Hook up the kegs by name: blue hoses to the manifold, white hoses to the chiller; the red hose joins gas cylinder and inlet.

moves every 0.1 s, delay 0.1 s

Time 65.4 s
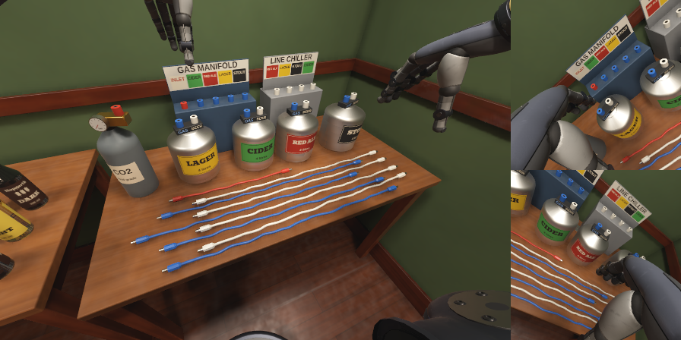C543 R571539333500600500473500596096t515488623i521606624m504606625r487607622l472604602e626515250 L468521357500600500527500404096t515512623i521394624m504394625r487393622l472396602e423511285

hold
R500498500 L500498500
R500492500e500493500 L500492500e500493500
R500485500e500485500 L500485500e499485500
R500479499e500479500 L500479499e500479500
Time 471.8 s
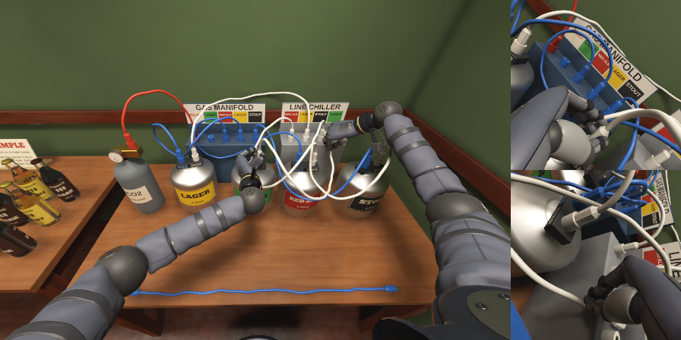C543 R576612405508591542402500520000t515544625i523550625m508550625r490543556l478541551e605585308 L504605385554517582583504444010t517465624i526441626m506440626r490457556l478458551e435602286

Rt501496499i501507500m500506499r500498506l501498505
Rt501486500i501513501m500513500l501497506
Rt500486500i501513501m500512500l501499506
Ri500507500r500500502
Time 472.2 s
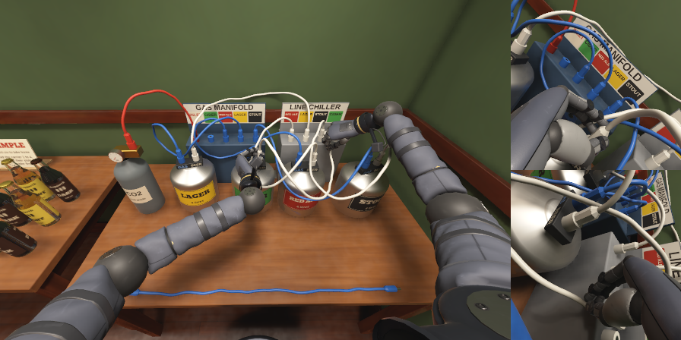C543 R576612405508591542402500520000t516541624i524556626m507556625r490541561l479539555e605585308 L504605385554517582583504444010t517465624i526441626m506440626r490457556l478458551e435602286

Rr500500502l500500503
Rr500500502
Rr500500502l500500501
R501500501
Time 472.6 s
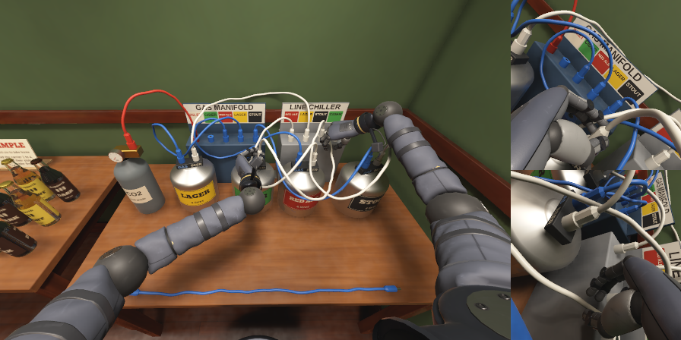C543 R576612405508591542402500520018t515531624i524563626m506563625r490541564l479539560e605585308 L504605385554517582583504444010t517465624i526441626m506440626r490457556l478458551e435602286

R501501501r500499501
R501502501r500499501
R501503501
R501504501
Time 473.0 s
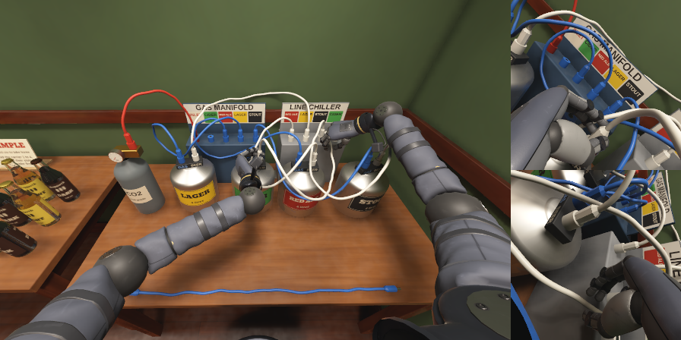C543 R576612405508591542402500520018t515531624i524563626m506563625r490541565l479539560e605585308 L504605385554517582583504444010t517465624i526441626m506440626r490457556l478458551e435602286

R501503501
R500502501
hold
hold
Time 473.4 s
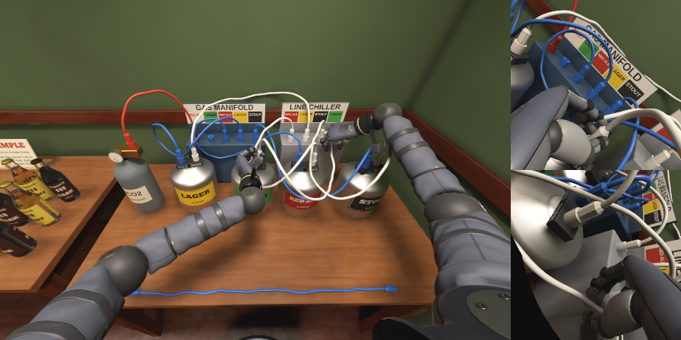C543 R577613405508591542402500520018t515531624i524563626m506563625r490540566l479539560e605586308 L504605385554517582583504444010t517465624i526441626m506440626r490457556l478458551e435602286

Rt500501500i500498500m500499500
Rt500505500i500494500m500495500
R501501501
Rt500505500i500494500m500495500
Rt500505500i500494500m500495500
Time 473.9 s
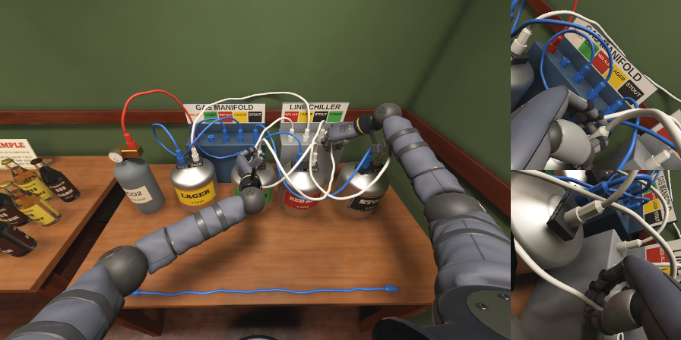C543 R577614405508591542402500520010t515534624i524558626m506560625r490540566l479539560e604586308 L504605385554517582583504444010t517465624i526441626m506440626r490457556l478458551e435602286

Rt500505500i500494500m500495500
Rt500506500i500492499m500494500
Rt500503499i500491498m500493499
R500500500i499495499m500492499
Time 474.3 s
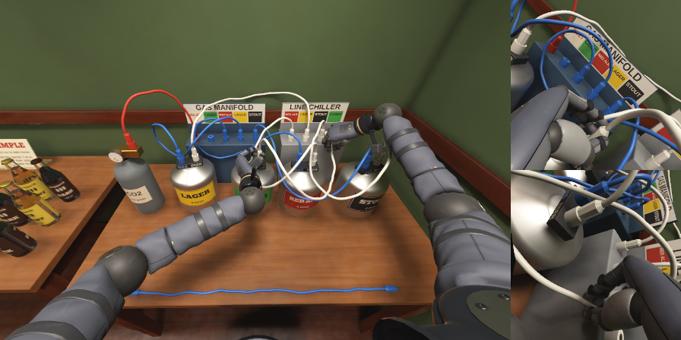C543 R577614405508591542402500520006t516534626i525554627m507555627r490540566l479539560e604586308 L504605385554517582583504444010t517465624i526441626m506440626r490457556l478458551e435602286

Rt499507498i498496499
Rt500514497i498495498m499496497r500500499l500501499
Rr500500497l501500498
Rl501500497
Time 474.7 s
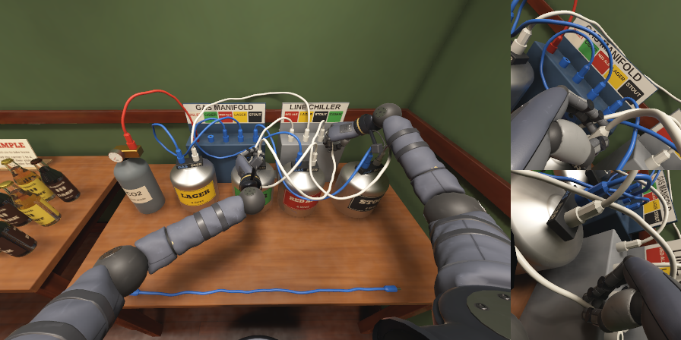C543 R577614405508591542402500520005t516532626i525551626m507553627r490540565l478539559e604586308 L504605385554517582583504444010t517465624i526441626m506440626r490457556l478458551e435602286

Rt500515496i498495498m499495497r500500497
Rt501523493i497491497m499491496r500501498l500501498
Rt502530489i496488495m499488494r500500497l500500498
Rr500500497l500500498
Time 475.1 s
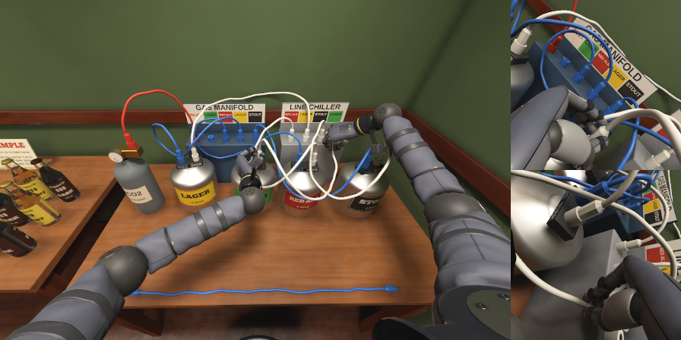C543 R577614405508591542402500520004t516533626i525551626m507553627r490541562l479540556e604586308 L504605385554517582583504444010t517465624i526441626m506440626r490457556l478458551e435602286

Rl501501498
Rr500501497l501501498
Rl500501498
Rl500500498
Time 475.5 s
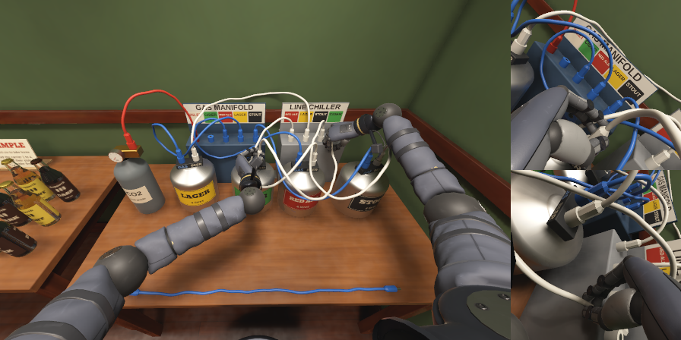C543 R577614405508591542402500520004t516535626i526553626m508554627r490541558l479540553e605586308 L504605385554517582583504444010t517465624i526441626m506440626r490457556l478458551e435602286

Rr499501498l500501498
Lt506454472i492529486m498527484
R500500500r500501499l500501499 L500500500t503467484i495519491m499518490r500502502l501501502
R501498498r500501499 L500498500t500491497i497503497m500503497r500504505l501501503
R502494495 L500494499t498506501i498494499m501495499r500501506l501502507
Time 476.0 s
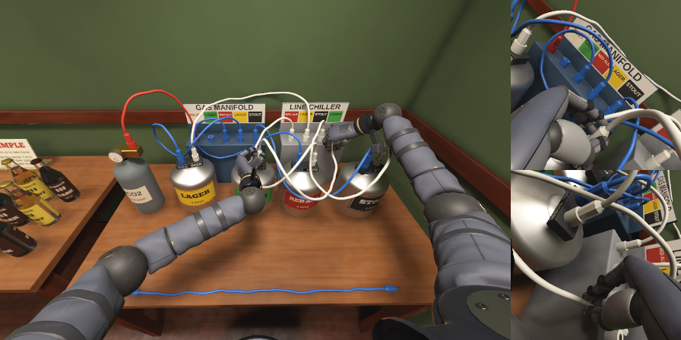C543 R577613405508591542402500520004t516535626i526553626m508554627r490542556l478542551e605586308 L504605385554517582583504444010t516465624i526441626m505440626r490458557l479459552e435602286

R502489490 L498488497500500501500t499507500i499493499m501494499r500501505e499503498
R502480481 L496476495499501503500t500507501i499494500m501495500l500501504e495501498
R500473473 L493469492497502505500t500504500i499497500r500500502e488493502
R496471468500500501500 L491465490496503508500t500501500i499500500m501500500r500500502l500500502e482484507
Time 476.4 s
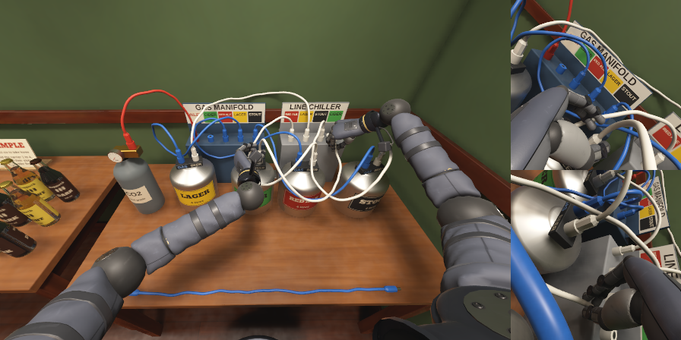C543 R578607399508590542402500520004t516535626i526552626m508554627r490543555l478542551e609584304 L503598383555520581582505443024t515472625i524434625m506434625r490460563l479461558e433603285

R490474465500500503500 L490468488495505510500i500501500m500501500r500500502e478480508
R485480464501501507500e526490471 L487471486495505511500t500499500r500500502e475480505
R484485465502502511500 L484476483495505511500e474481502
R487488468502502511500 L484484482495504510500e477485500
